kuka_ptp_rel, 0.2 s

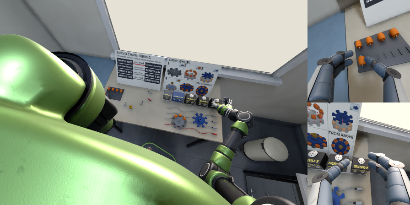R joints 9 7 91 51 -80 26, 657 -176 197, 82 21 -53, 41 -87 28, 43, tips 0 -30 145, 12 29 147, -12 29 147. L joints 83 14 62 41 -95 -16, 307 676 58, 72 32 -62, 10 -92 -37, 26, tips 0 22 145, 12 -21 146, -12 -21 147. Torso joints 754. Base. Camera 86 34 939, 38 23 -90, 52 -85 0

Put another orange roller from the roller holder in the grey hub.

R: PTP_REL {A1 -0.08, A2 -0.02, A3 0.06, A4 -0.05, A5 0.04, A6 0.07}
L: PTP_REL {A1 0.01, A2 0.17, A3 -0.21, A4 0.00, A5 -0.01, A6 -0.01}
L: GRIP(26.2)
